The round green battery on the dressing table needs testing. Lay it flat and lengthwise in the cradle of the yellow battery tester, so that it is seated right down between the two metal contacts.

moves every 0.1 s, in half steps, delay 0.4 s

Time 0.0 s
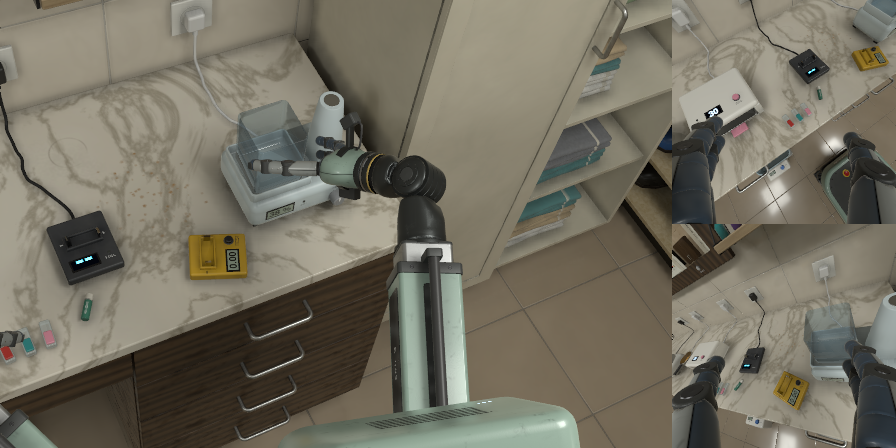C555 R519805489430551550571539559126t500425646i512574647m488574647e563779434 L408815413502581559599508485126t500575645i512426647m488426647e426772363

R500498500 L500498500
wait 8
R498500500t500501500i500499500m500499500
R492500497505496493500t500512500i500488500m500488500
R483502492511490487500
R468506485522482476500t500510499i500490499m500490499
R454510479529474467500t500507499i500490499m500490499
R443514474536468460500t500506500i500489500m500489500
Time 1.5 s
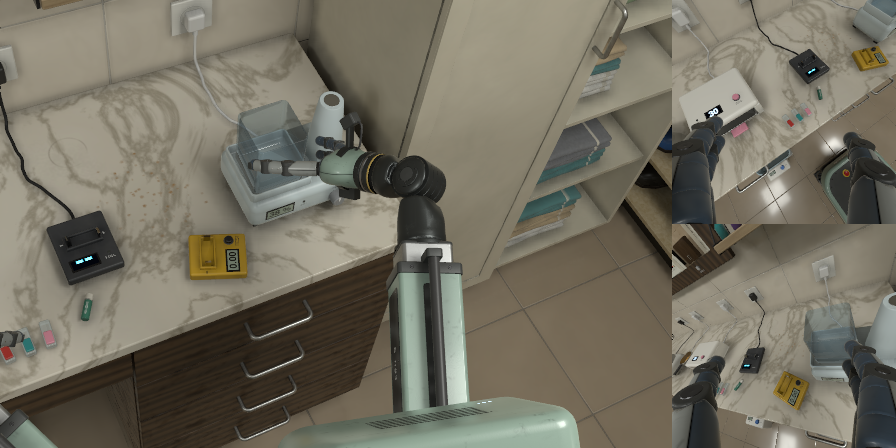C555 R519805489430551550571539559126t500426646i512572647m488572647e563779434 L408815413502581559599508485126t500575645i512426647m488426647e426772363

R437516471537462454500t500506500i500488500m500488500
R434518469537458452500t500506500i500488498m500488498
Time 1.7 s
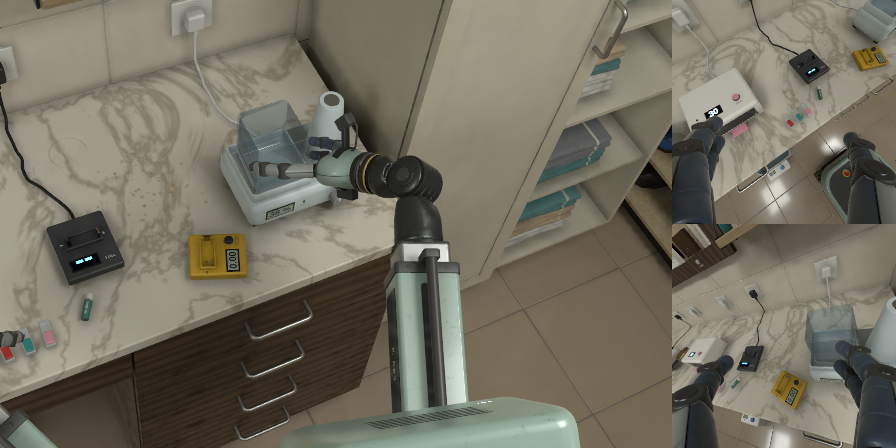C555 R518805488431552550570533563109t500436646i512562647m488562647e562778433 L408815413502581559599508485126t500575645i512426647m488426647e426772363

R432520469537454452500t500507500i500488494m500488494
R432522467537452454500t500508500i500487488m500487488
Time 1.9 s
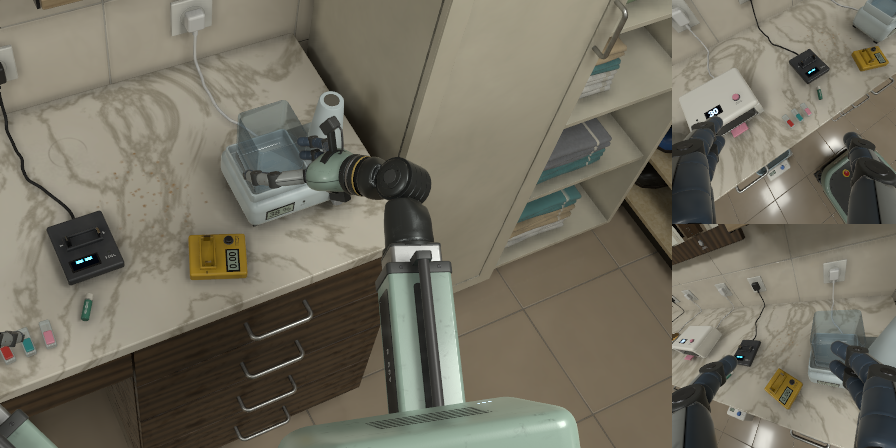C555 R512807486433556549567516573096t500441645i512555646m488555646e556778432 L408815413502581559599508485126t500575645i512426647m488426647e426772363

R432526467537452454500t500509499i500495493m500495493
R430528465537452454500t500509495i500496493m500496493
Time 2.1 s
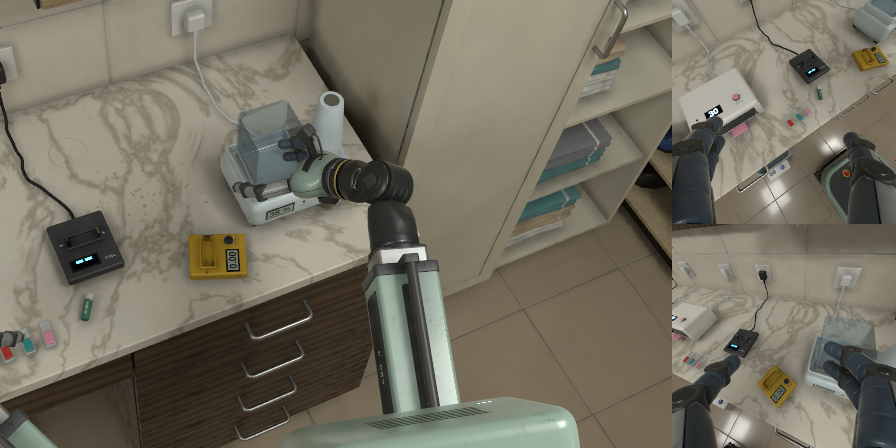C555 R508808484435559548561503579088t500444646i512549647m488549647e554778431 L408815413502581559599508485126t500575645i512426647m488426647e426772363

R430532465540452456500t500509492i500498496m500498496
R428534465540450456500t500508490
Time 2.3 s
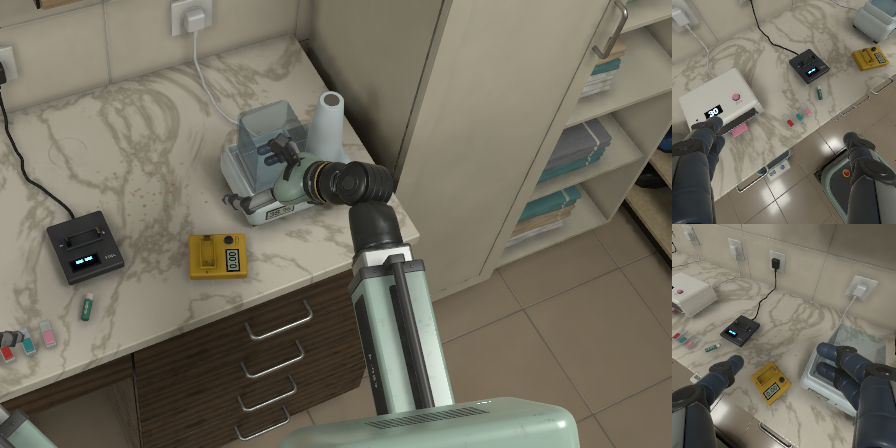C555 R503810481437563546549486586075t500448646i512540643m488540643e548777430 L408815413502581559599508485126t500575645i512426647m488426647e426772363

R428536463538448458500
R426540464538448458500t500503494
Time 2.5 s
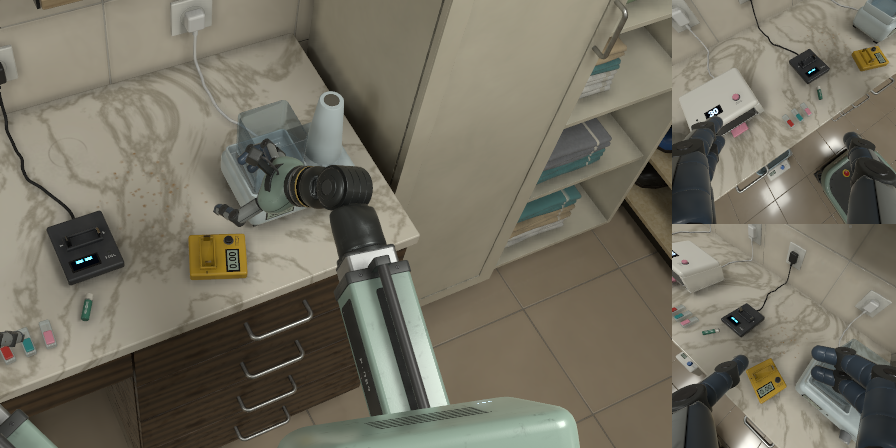C555 R497812478440566545534471589065t500454645i512536637m488536637e543777428 L408815413502581559599508485126t500575645i512426647m488426647e426772363

R426542464536446458500t500502499i500499499m500499499
R424546464534444458500t500503502i500496499m500496499
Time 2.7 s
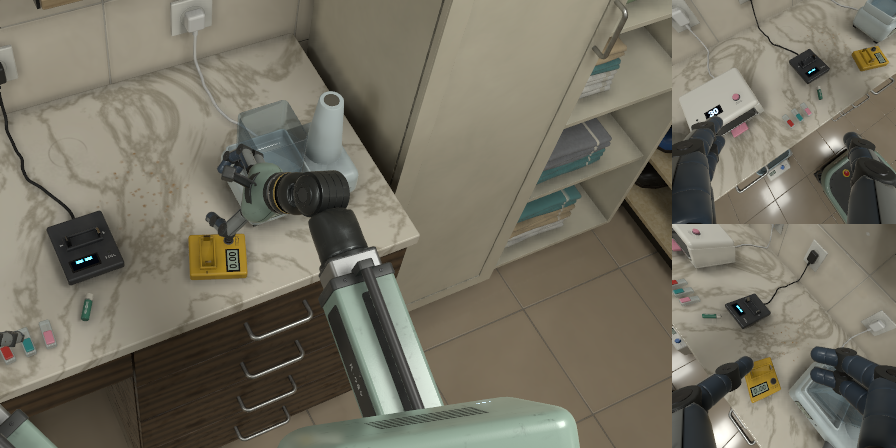C555 R491815475443569544516457589057t500460640i512534634m488534634e537778427 L408815413502581559599508485126t500575645i512426647m488426647e426772363

R424550462532444458500t500501500i500501500m500501500
R422554462530442461500t500500497i500501500m500501500
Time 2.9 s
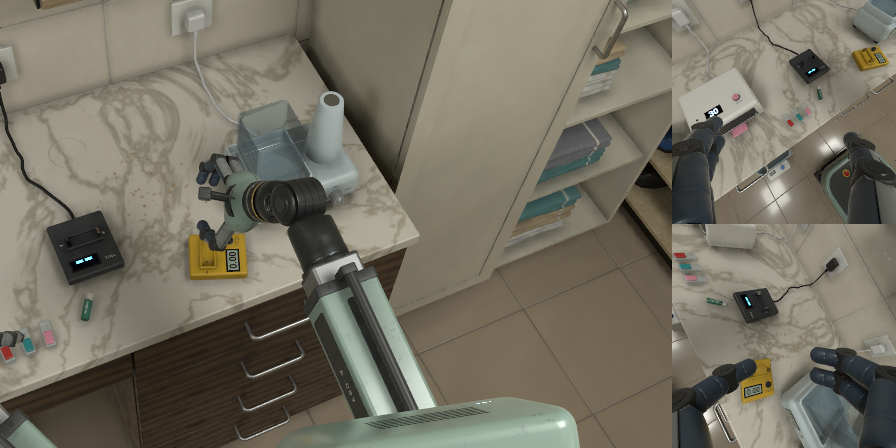C555 R485819472445571543497446584053t500464634i512533633m488533633e531779425 L408815413502581559599508485126t500575645i512426647m488426647e426772363

R422558462528442461500
R420564462524440461500t500500499
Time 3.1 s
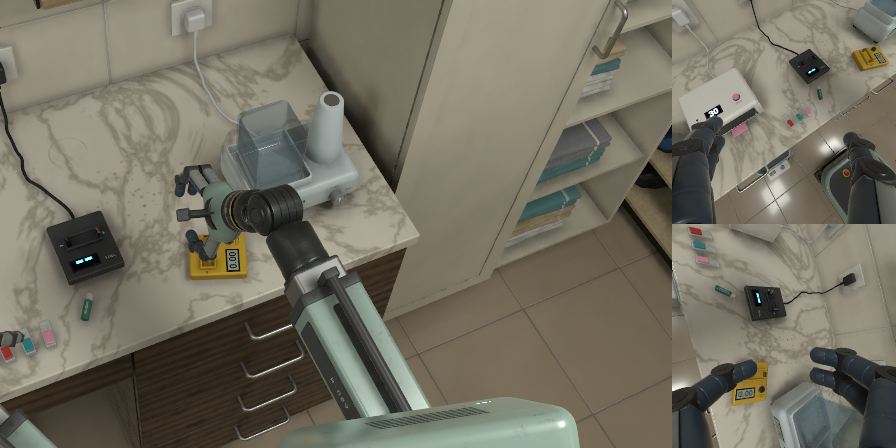C555 R478822469447574543477439576051t500465633i512533633m488533633e525781423 L408815413502581559599508485126t500575645i512426647m488426647e426772363

R418570462520440460500
R416578463516438462500
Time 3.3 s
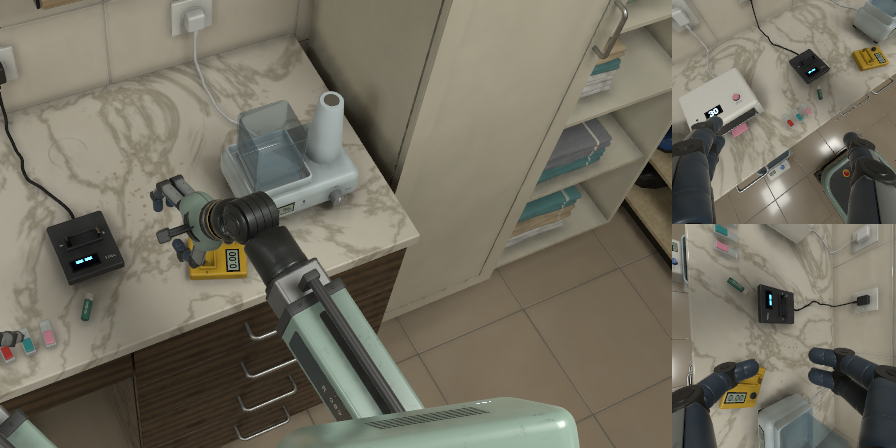C555 R472827466450576541457437565049t500466634i512532632m488532632e519783422 L408815413502581559599508485126t500575645i512426647m488426647e426772363

R418584462512440463500
R422592466505446467500
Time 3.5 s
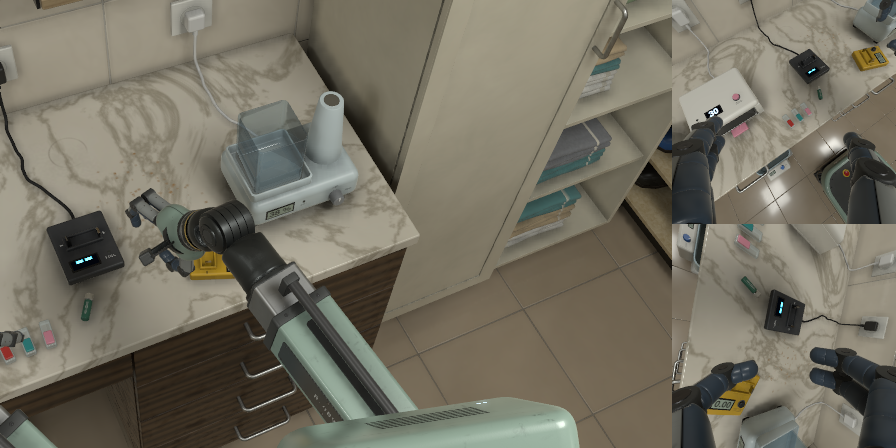C555 R465832463452579539440438551051t500465631i512533632m488533632e512786421 L408815413502581559599508485126t500575645i512426647m488426647e426772363

R431592473499454472500
R448582483494466479500
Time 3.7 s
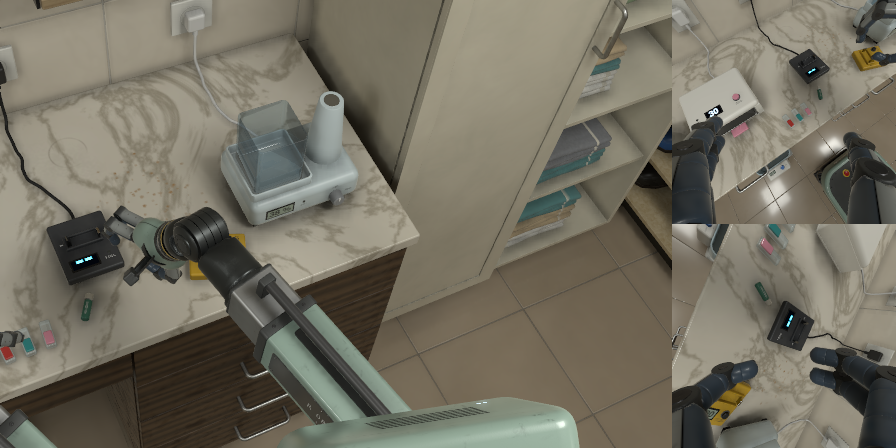C555 R458838460455582535425444535050t500466632i512533632m488533632e505789420 L408815413502581559599508485126t500575645i512426647m488426647e426772363

R467566491490480485500
R481544496491490491500
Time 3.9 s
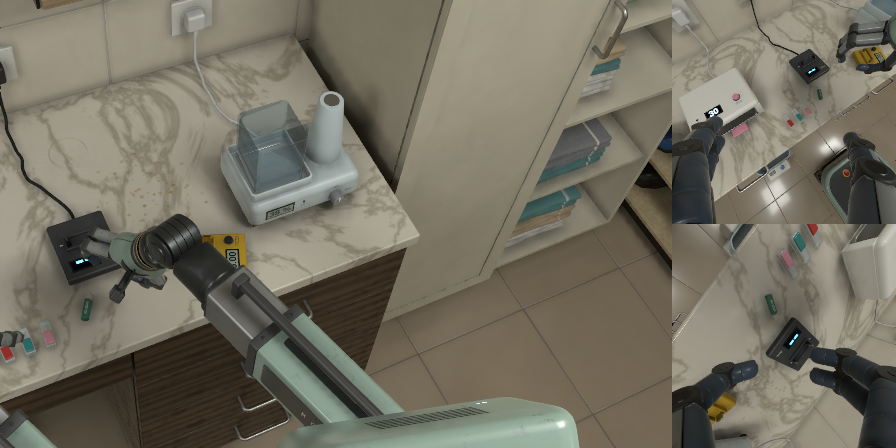C555 R449848456459587529413454516050t500466632i512533632m488533632e493795421 L408815413502581559599508485126t500575645i512426647m488426647e426772363

R492526499491496495500
R496514500
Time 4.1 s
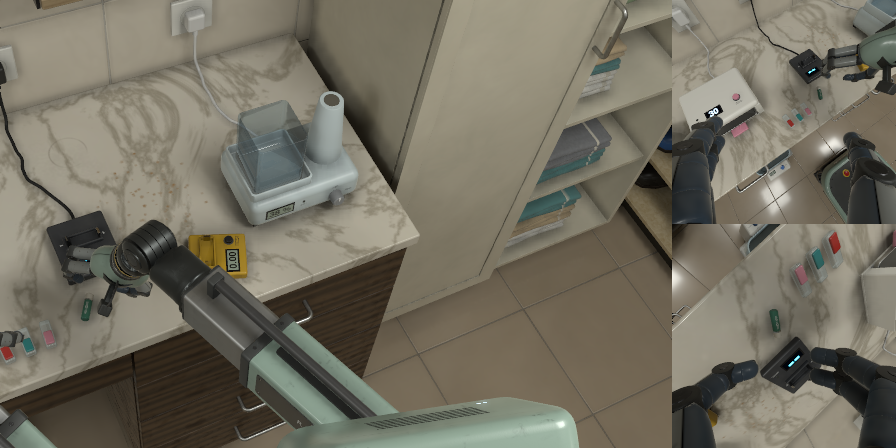C555 R445854454462589525409459508050t500466632i512533632m488533632e489797422 L408815413502581559599508485126t500575645i512426647m488426647e426772363

hold
hold
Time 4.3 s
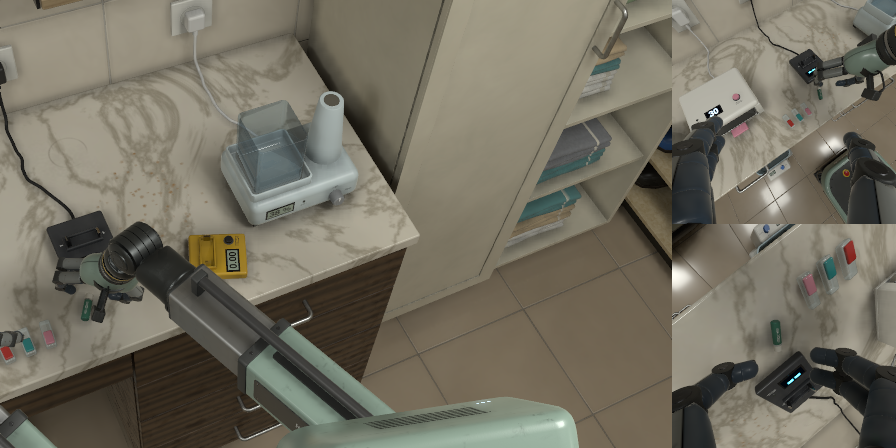C555 R442860454465591520407463504050t500466632i512533632m488533632e484801425 L408815413502581559599508485126t500575645i512426647m488426647e426772363

hold
hold
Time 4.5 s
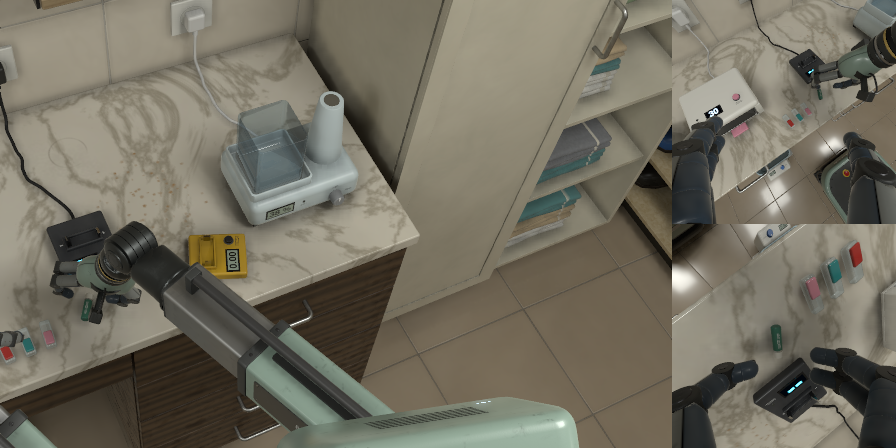C555 R442862454466592518407465504050t500466632i512533632m488533632e482803426 L408815413502581559599508485126t500575645i512426647m488426647e426772363

hold
hold
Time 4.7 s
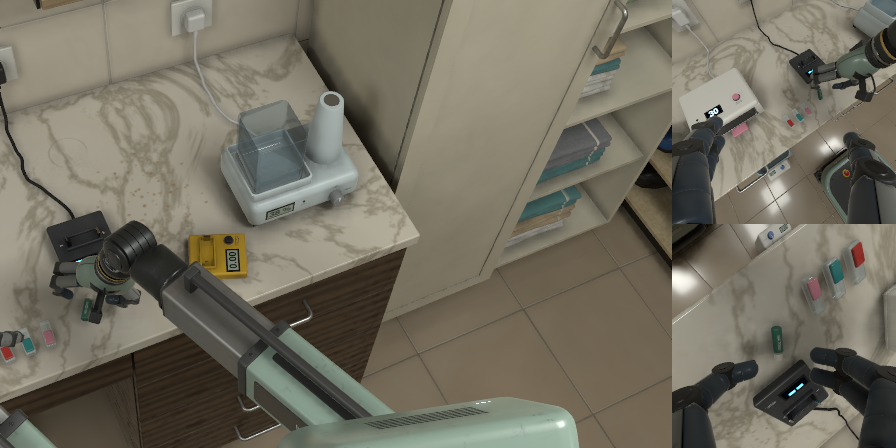C555 R442862454466592517406465504050t500466632i512533632m488533632e481804427 L408815413502581559599508485126t500575645i512426647m488426647e426772363

R502496500
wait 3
R500506500496498498500t500506498i500494498m500494498
R498514498491496495500t500512498i500488498m500488498
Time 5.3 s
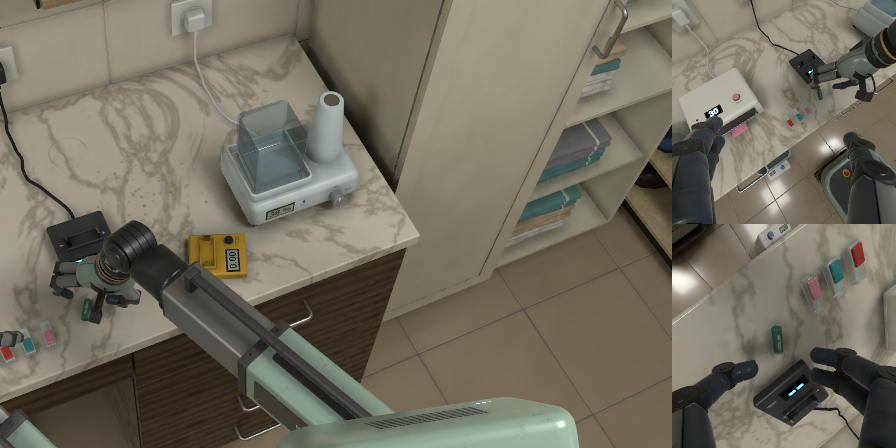C555 R442862454466592517406465504050t500466632i512533632m488533632e481804427 L408815413502581559599508485126t500575645i512426647m488426647e426772363

R496526498485494492500
R494536499481492490500t500507499i500494499m500494499
R492542499481492490500t500504500i500495500m500495500
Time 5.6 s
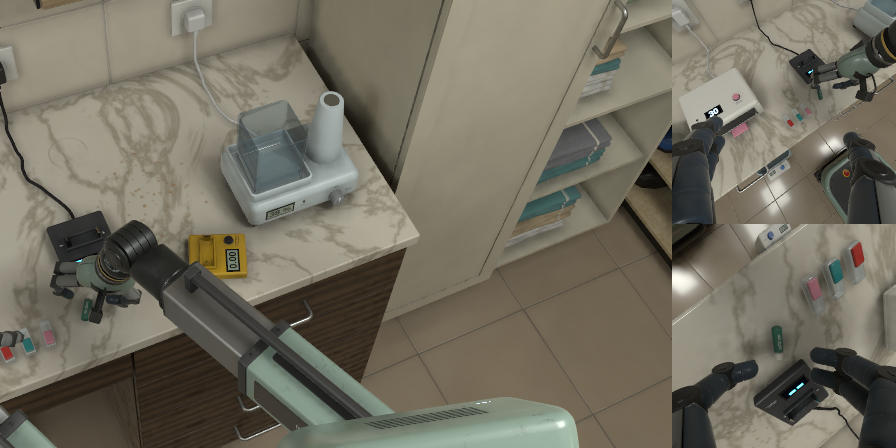C555 R442862454466592517406465504050t500466632i512533632m488533632e481804427 L408815413502581559599508485126t500575645i512426647m488426647e426772363

R490540499483494492500t500502500
R492534499
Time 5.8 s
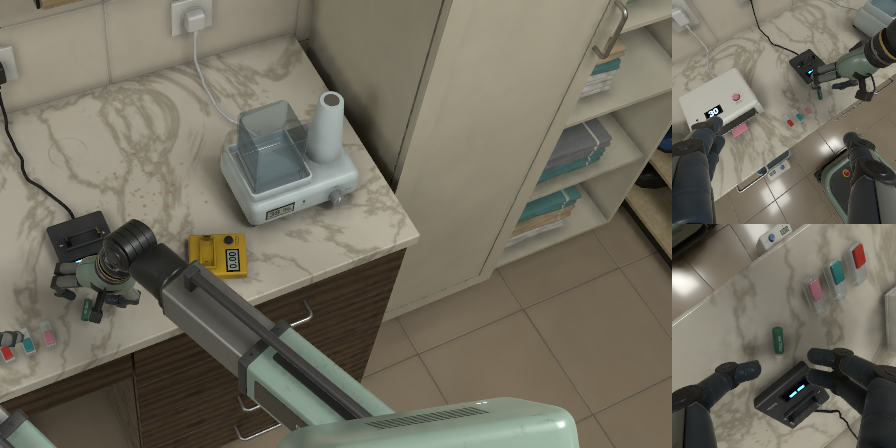C555 R442863453467593515406466504040t500471630i512528631m488528631e481804428 L408815413502581559599508485126t500575645i512426647m488426647e426772363

R494524501494498499500t500499499
R496514500t500502498i500496499m500496499
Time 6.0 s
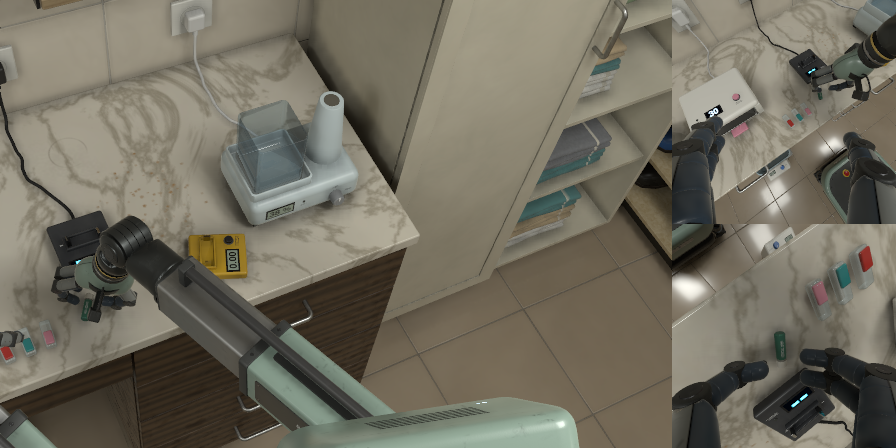C555 R441866453469595510405469504028t500477630i512522631m488522631e479806431 L408815413502581559599508485126t500575645i512426647m488426647e426772363

R498506500t500501499i500498499m500498499
Rt500501501i500501500m500501500
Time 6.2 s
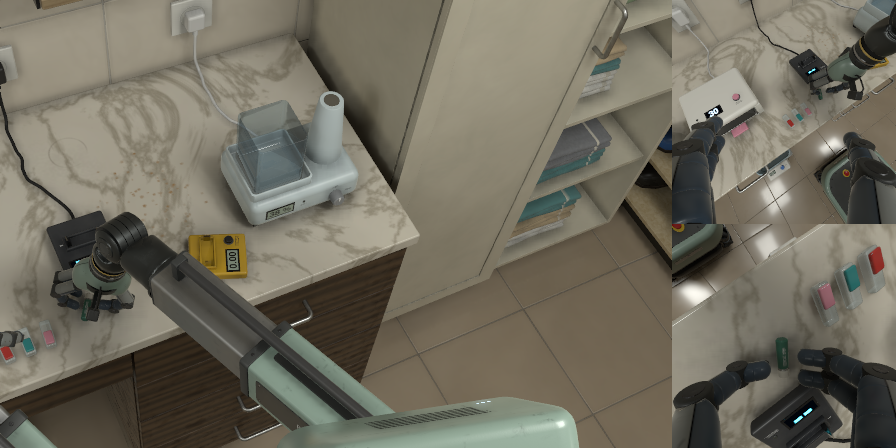C555 R440870453472596503404472503024t500479630i512520631m488520631e475810435 L408815413502581559599508485126t500575645i512426647m488426647e426772363

R500504500500500500500
hold
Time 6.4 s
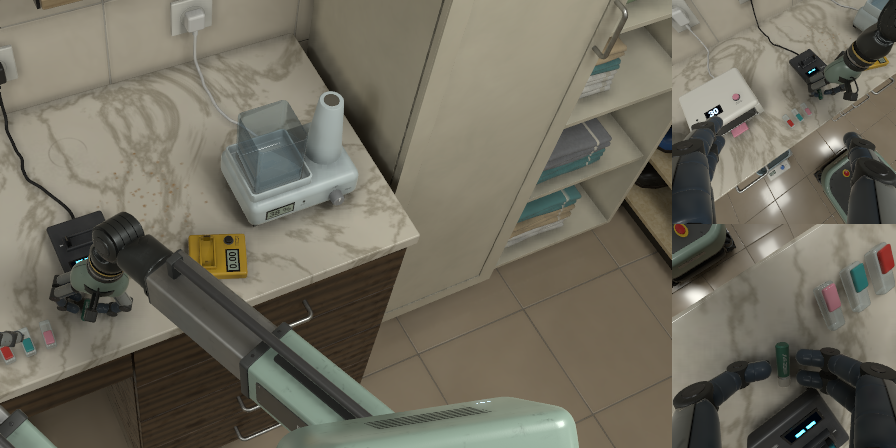C555 R440872453472596502404472503023t500479630i512519631m488519631e475811435 L408815413502581559599508485126t500575645i512426647m488426647e426772363

hold
Rt500505500i500495500m500495500
